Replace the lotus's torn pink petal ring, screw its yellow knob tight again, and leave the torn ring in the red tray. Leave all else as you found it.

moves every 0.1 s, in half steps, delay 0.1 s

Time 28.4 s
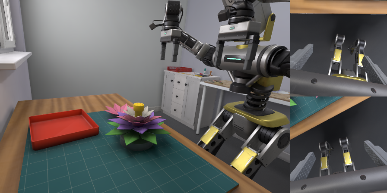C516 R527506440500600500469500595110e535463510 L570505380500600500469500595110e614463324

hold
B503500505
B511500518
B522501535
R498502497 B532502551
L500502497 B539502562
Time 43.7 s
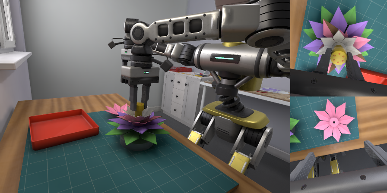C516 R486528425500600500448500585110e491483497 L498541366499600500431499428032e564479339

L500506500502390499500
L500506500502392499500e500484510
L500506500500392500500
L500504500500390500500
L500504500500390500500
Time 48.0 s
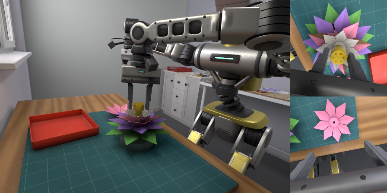C516 R485528425500600500448500585110e491483497 L498541366500600500400500501041e564481338

L500500500500610500500
L500500500500612500500
L499502498500612500500
L500500500500612500500
L500500500500612500500
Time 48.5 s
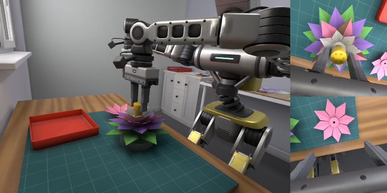C516 R485528425500600500448500585110e491483497 L498541366500600500458500591041e564485337

L500500500500604500500e500502500
L500500500500566500500
hold
L500500500500504500500
L500500500500500500460
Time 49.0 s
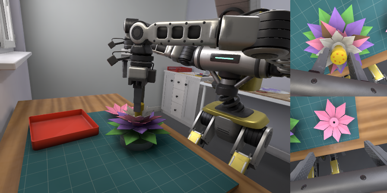C516 R485528425500600500448500585110e491483497 L498541366500600501517499599041e564485337

hold
hold
hold
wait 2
L500504500500484500500
L500508500500462500500
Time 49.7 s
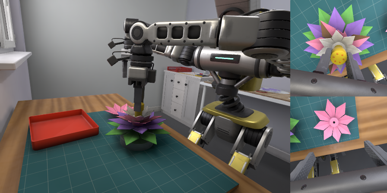C516 R486528425500600500448500585110e491483497 L498541366500600501512499599032e564485337

L500508500500432500500
L500508500500406500500
L500508500500394500500
L500508500500390500500
L500508500500390500500
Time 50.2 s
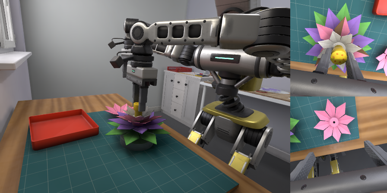C516 R486528425500600500448500585110e491483497 L498541366499600500437499577032e564484337

L500508500500390500500e502486503
L500508500500390500500
L500508500500390500500
L500508500500390500500
L500508500502390499500
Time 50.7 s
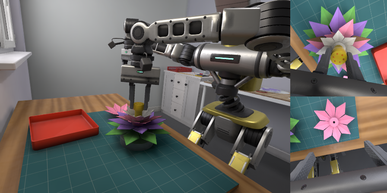C516 R486528425500600500448500585110e491483497 L498541366499600500401499489032e564481338

L500508500502390499500
L500508500500390500500
L500508500500390500500
L500508500500390500500
L500508500502390499500e499486508
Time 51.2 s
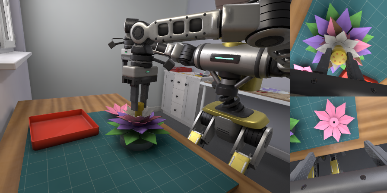C516 R486528425500600500448500585110e491483497 L498541366500600500446499416032e564479339

L500508500502390499500
L500508500500390500500
L500508500500390500500
L500508500502390499500
L500508500502390499500
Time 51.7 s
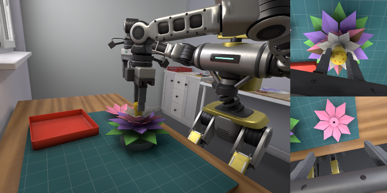C516 R486528425500600500448500585110e491483497 L498541366500600500551500414032e564474342

L500508500500390500500
L500508500500390500500
L500506500500390500500e500484513
L500506500500390500500
L500506500502390499500
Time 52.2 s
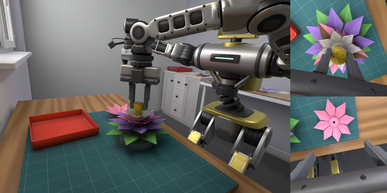C516 R486528425500600500448500585110e491483497 L498541366500600500600500496032e564470345

L500506500500390500500
L500506500500390500500
L500506500500398500500
L500506500500434500500e501486514
hold
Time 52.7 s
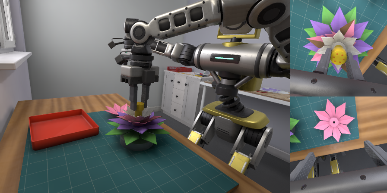C516 R486528425500600500448500585110e491483497 L498541366500600500568500573032e565466348

hold
hold
L500500500
L500494500
L500492500
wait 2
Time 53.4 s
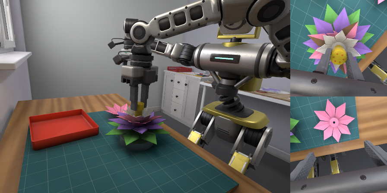C516 R485528425500600500448500585110e491483497 L498541366500600500567500574032e565465349

hold
L500498500
L500500500500500500510
L500500500500500500509
hold
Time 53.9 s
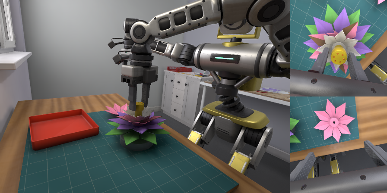C516 R486528425500600500448500585110e491483497 L498540366500600500567500575041e565465349

hold
R500500500
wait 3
L500500500500544500500
L500500500500590500500
L502500499500610500500
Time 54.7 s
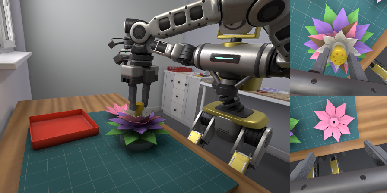C516 R485528425500600500448500585110e491483497 L498540366500600500581500559041e565467347

L500502500500612500500
L500500500500612500500
L500500500500610500500
L502500499500610500500
L500502500500612500500
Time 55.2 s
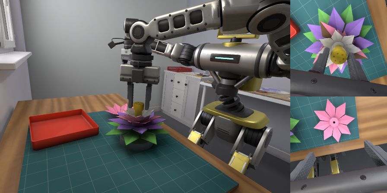C516 R485528425500600500448500585110e491483497 L498540366501600500593500462041e564472343

L500500500500612500500
L500500500500612500500
L500500500500612500500e501508494
L500500500500612500500
L500500500501612502500
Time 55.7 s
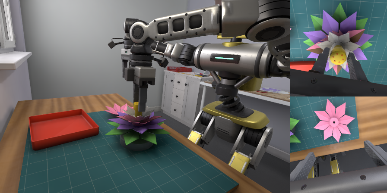C516 R485528425500600500448500585110e491483497 L498540366501600500515500401041e564475341

L500500500500612500500
L500500500500612500500
L498500501500612500500
L500502500500610500500
L500500500500610500500
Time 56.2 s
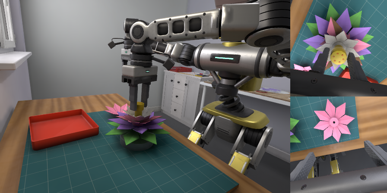C516 R486528425500600500448500585110e491483497 L498540366500600500424500435041e564480339

L500500500500612500500
L500500500500612500500
L500500500500612500500
L500500500500612500500e499506498
L500500500500612500500
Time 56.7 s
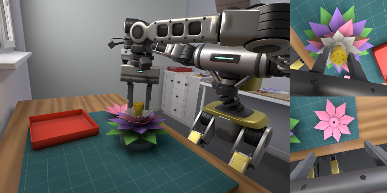C516 R485528425500600500448500585110e491483497 L498540366500600500405500531041e564483338

L500500500500612500500
L500500500500612500500
L500500500500612500500
L500502500500610500500
L500500500500604500500
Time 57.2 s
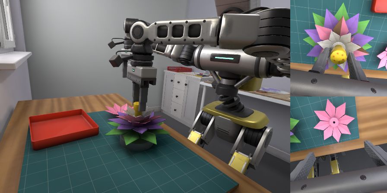C516 R485528425500600500448500585110e491483497 L498540366500600500477500597041e564485337

L500500500500566500500
L500500500500526500500
hold
L500500500500500500460
hold
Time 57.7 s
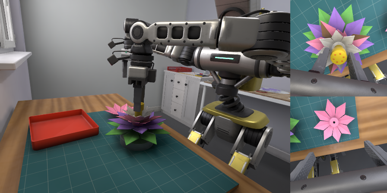C516 R485528425500600500448500585110e491483497 L498540366500600500517500598036e564486337

hold
hold
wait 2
L500504500500482500500
L500506500500462500500
L500508500500432500500e501492502
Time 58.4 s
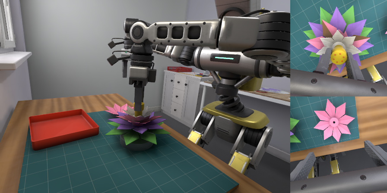C516 R486528425500600500448500585110e491483497 L498540366500600500504500600032e564486337

L500508500500406500500
L500508500500394500500
L500508500500390500500
L500508500500390500500
L500508500502390499500
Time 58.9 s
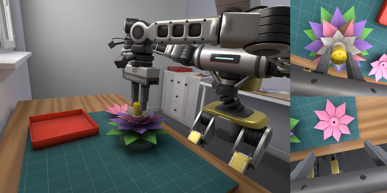C516 R486528425500600500448500585110e491483497 L498540366499600500429500571032e564484337

L500508500502390499500
L500508500500390500500
L500508500500390500500e501486504
L500508500500390500500
L500508500500390500500
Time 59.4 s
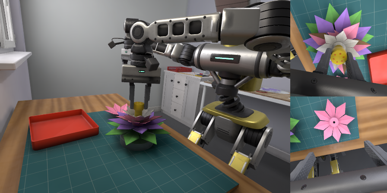C516 R486528425500600500448500585110e491483497 L498540366500600500405499470032e564480339

L500508500500390500500
L500508500500390500500
L500508500500390500500
L500508500500390500500
L500508500500390500500
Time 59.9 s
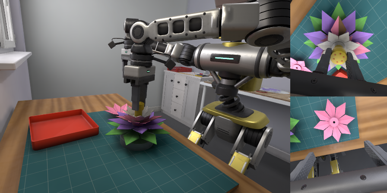C516 R486528425500600500448500585110e491483497 L498540366500600499474499404032e564478340

L500508500500390500500
L500508500500390500500e502484509
L500508500500390500500e500484510
L500508500500390500500e500484510
L501508502500390500500
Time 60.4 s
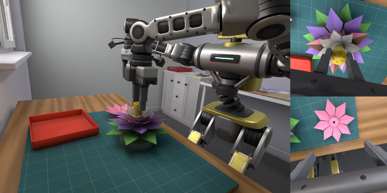C516 R486528425500600500448500585110e491483497 L498540366500600500567500425032e564473342

L501506502500390500500
L501506502502390499500
L500506500502390499500
L500506500500390500500
L501506502500390500500
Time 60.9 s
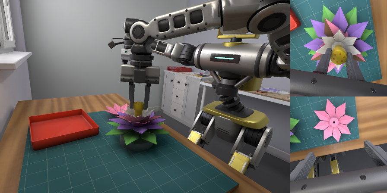C516 R486528425500600500448500585110e491483497 L498540366500600500599500515032e565469345

L501506502500390500500
L500506500500398500500
L500506500500436500500
L500506500500474500500
hold
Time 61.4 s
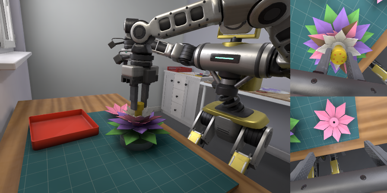C516 R486528425500600500448500585110e491483497 L498540366500600500567500575032e565466347

hold
L500500500
L500494500
L500492500
hold
hold
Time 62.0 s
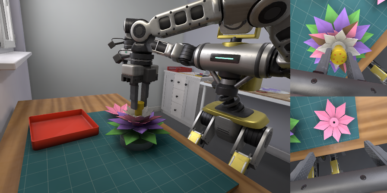C516 R486528425500600500448500585110e491483497 L498539366500600500566500575032e565466347

hold
L500494500
R500500497500500500487 L500484500
R502502489 L500472500
R505504476 L505464496
R511506454e488480457 L518462484
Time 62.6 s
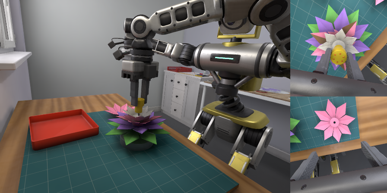C516 R486528424500600500448500585097e490482494 L498535366500600500566500575032e566464347

R515506434 L533466470
R518508414 L554478452e551464462
R521512402 L570488437
R524512395 L580496427
R524510395 L584500425
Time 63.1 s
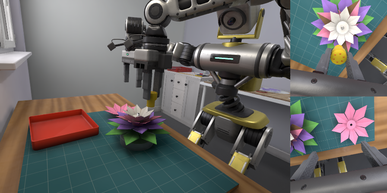C516 R490531403500600500448500585097e486478472 L511529355499600500566500575032e581455336

R524512395e504488395 L585500424
R522514396 L584500425
R521514402 L584500425
R518516411 L583502428
R514518429 L578500431e585520454
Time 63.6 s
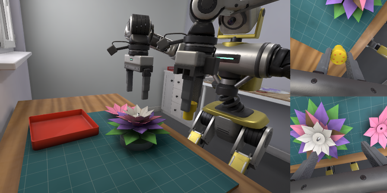C516 R496534376500600501448500585097e488477445 L533529334499600500566500575032e604453322

R510520450 L570500437e578536454
R505518474 L552500453e560538463
R500514490 L536500468
L518500484
R500502500
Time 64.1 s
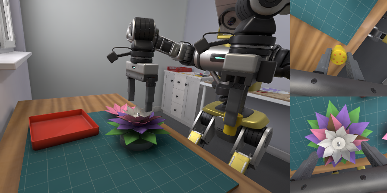C516 R497539366500600500448500585097e490480438 L547529321500600500566500575032e618460314

hold
hold
hold
R498504501501502502500
R498508501
R500514500
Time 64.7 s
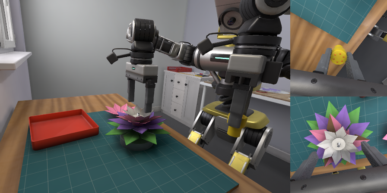C516 R497539366499600500449499586097e490480438 L548529321500600500566500575032e618460314

R500520500
R500524500
R498522501
R498516501
R500510500
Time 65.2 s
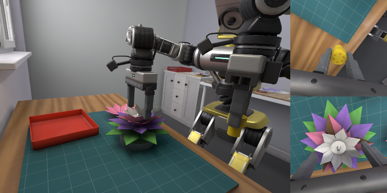C516 R497544367499600501449499586097e490482438 L547529321500600500566500575032e618460314

R500506500
hold
hold
R500500500500500500485
hold
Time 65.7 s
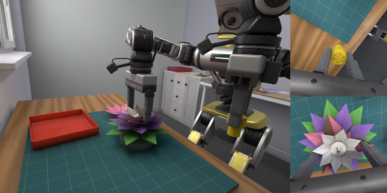C516 R497545367499600500449499586093e490483438 L548529321500600500566500575032e618460314

hold
R500500500500500500497
hold
hold
R500500500500500500490
